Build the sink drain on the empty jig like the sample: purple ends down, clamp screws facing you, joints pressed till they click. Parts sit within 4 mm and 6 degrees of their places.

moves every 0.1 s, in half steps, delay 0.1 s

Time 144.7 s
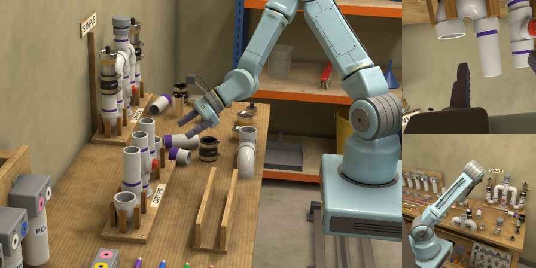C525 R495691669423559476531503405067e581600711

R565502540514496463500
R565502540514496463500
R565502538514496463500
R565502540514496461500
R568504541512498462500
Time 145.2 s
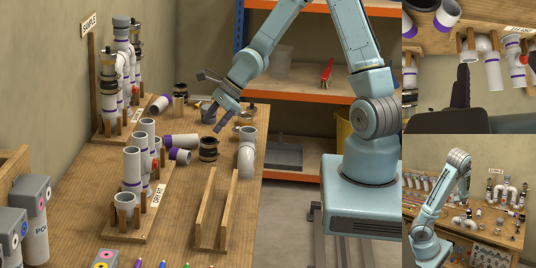C525 R513692679448584483536503407067e592586695

R570504545512498464500
R572506545512496464500e514482461
R572508543512496465500e510488474
R568514543511496470500
R552518534507498481500
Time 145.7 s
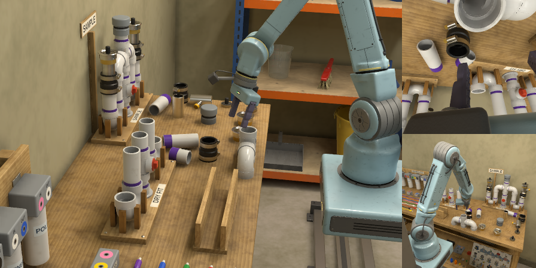C525 R533694691478597492539501408067e596582686

R530522519503500491500
R514520510
R505510503
hold
hold
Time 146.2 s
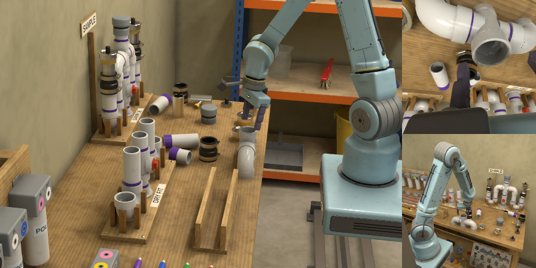C525 R539698694484599493539500408067e595583688

R498514500
R496528499
R493538497
R493540495
R497530492
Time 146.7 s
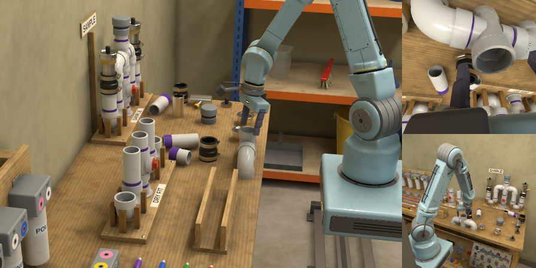C525 R538704694484599493539500408067e589586691

R501518492
hold
hold
hold
R500500500500500500468
hold
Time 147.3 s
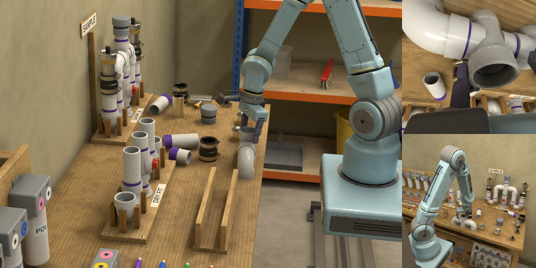C525 R538707693484599493539500408067e586587691

hold
hold
hold
hold
R500494500
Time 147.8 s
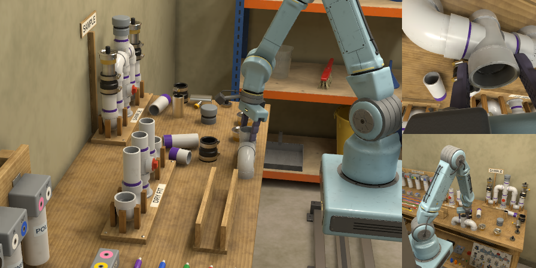C525 R538707693484599493539500408051e586587691

R500466500
R498434500
R500408500
R493400497e565468453
R474410478
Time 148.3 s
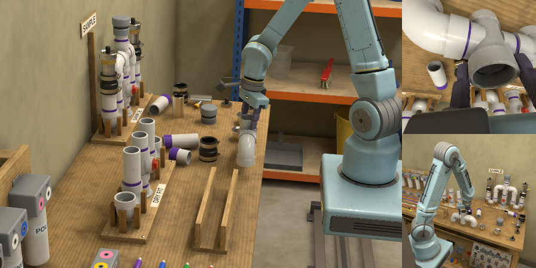C525 R537692693484599493539500408050e599580682

R451426462
R432446446
R425460441
R421466438
R423466438498502500500
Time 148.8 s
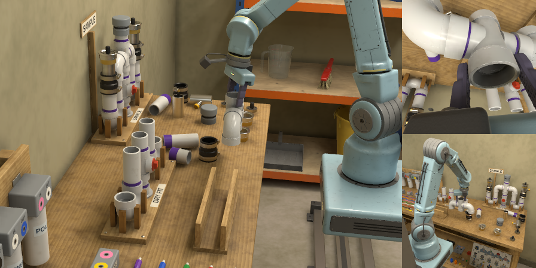C525 R522676680484599494539500408050e595580676

R422464436
R422466436e448518503
R423466438500500500500
R421464440
R423464438
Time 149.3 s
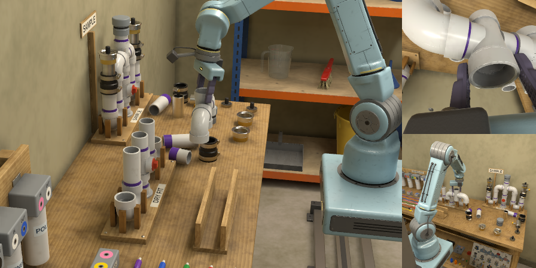C525 R500666663485599493538500408050e580585675

R423466438
R423466438500502502500
R423466438
R423466438e431544473
R423468440
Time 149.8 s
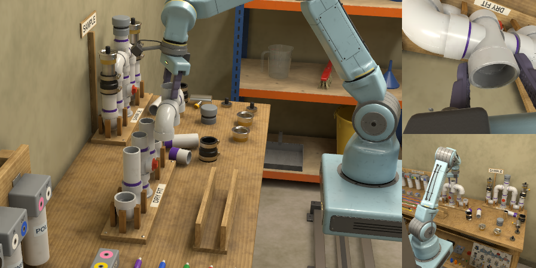C525 R479657646484599494537500407050e562594669

R435486448
R446502456
R465518475
R486524488498500500500
R498514498
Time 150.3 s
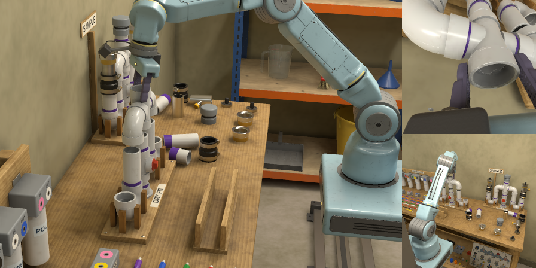C525 R464657635484599494537500407050e550604662

R500504500
hold
hold
R502504500
R502508498
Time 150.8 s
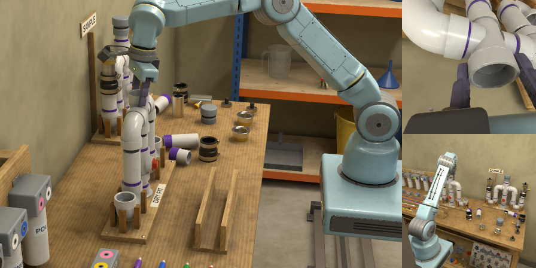C525 R464658635484598493537500407050e550604662

R500510498
R500510500
R500512502
R502514500
R500518500
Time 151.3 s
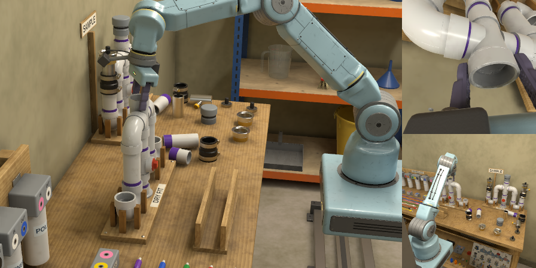C525 R464662635484599493537500407050e550604662

R500518500500500500500
R500518500502500500500
R498520500
R498528500504500499500
R496536501
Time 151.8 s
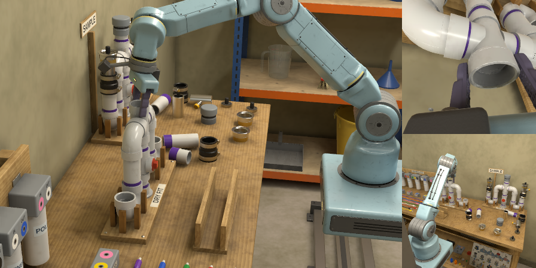C525 R464665635484598494537500407050e549605662

R494542503506500497500e488516500
R494546501508500497500e486518498
R494548501
hold
hold
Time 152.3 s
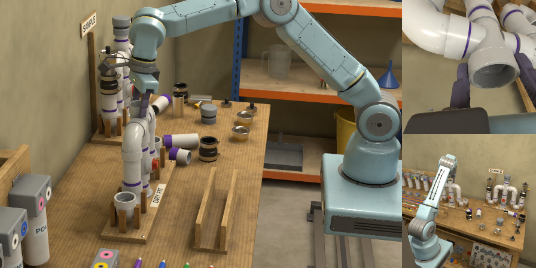C525 R464665635484599494538500407051e548606663

hold
R498530500506502499500
R500514500502502500500
R500506500
R500498500500500500500
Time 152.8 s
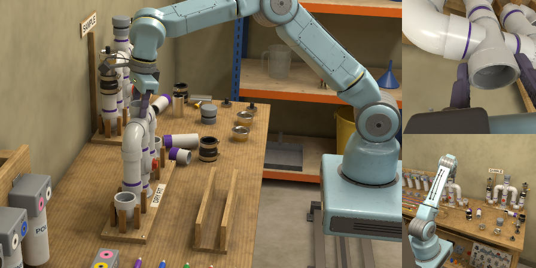C525 R464665635484598494537500407050e549605663

hold
hold
R500498500500500500512
hold
hold
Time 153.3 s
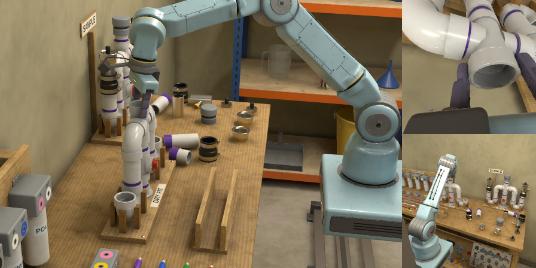C525 R464665635484598494537500407063e549605663

hold
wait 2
R498494502
R503470506
R509440507
R515414508
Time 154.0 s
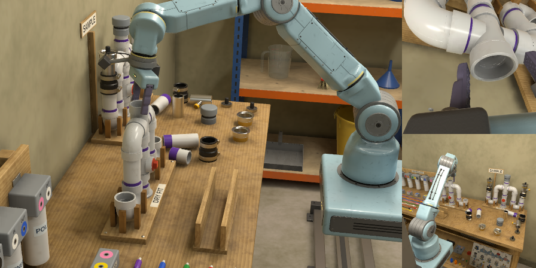C525 R465658636484598494537500407063e551603662

R519412515
R524458545499504504500e535470529
R526514573497506507500e546468555
R526552585495506509500
R524564581495506509500
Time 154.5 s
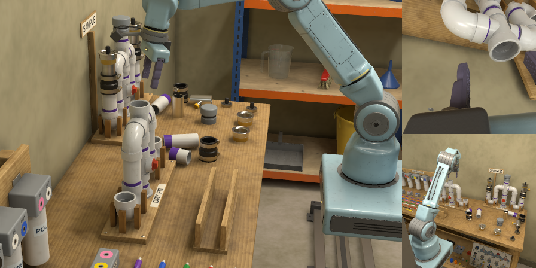C525 R472653649479597492534500406063e561595671

R523566579495508509500
R524568581493508509500
R523568579494508511500
R524568581494508511500e521502555
R524568581494508511500
